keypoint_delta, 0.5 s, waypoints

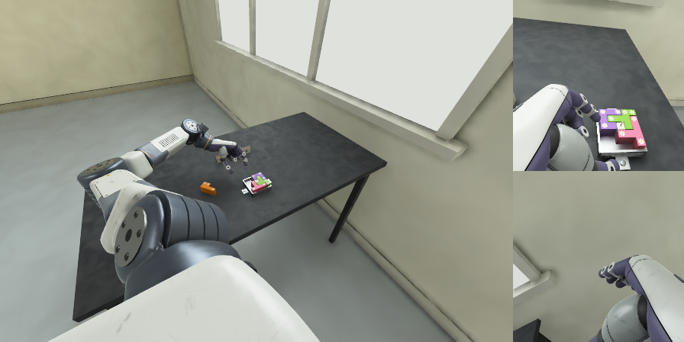R 468 268 130, 6 44 90, 100 -4 -4, 96, tips 15 -12 123, 21 106 124, 4 106 125, -13 107 122, -28 104 102. L -72 512 592, 46 72 -52, -74 0 -67, 35, tips 15 -12 124, 15 -81 126, 6 -43 74, -10 -40 66, -21 -39 59. Camera 606, 0 67 74, 100 0 0

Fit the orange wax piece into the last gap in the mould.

R500500500500500500500500500 L322525457566488535532488560t500501500i500500500m500500500r500500500l500500499
